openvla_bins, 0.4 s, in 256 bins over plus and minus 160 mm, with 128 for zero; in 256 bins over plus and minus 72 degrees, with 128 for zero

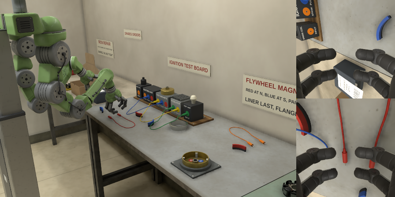R -178 70 1867, 22 78 59, -79 50 -36, 26, tips 19 -21 130, 18 21 130, -18 21 130, -18 -21 130. L -318 -67 1998, 55 57 61, -63 76 -15, 27, tips 19 21 131, 18 -21 130, -18 -21 131, -18 21 131. Base. Camera 673, -5 -95 -30

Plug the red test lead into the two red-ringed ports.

129 130 131 125 128 130 52 128 128 128 128 128 128 128 128 128 128 128 128 128 128 128 128 128 128 54 128 128 128 128 128 128 128 128 128 128 128 128 128 128 128
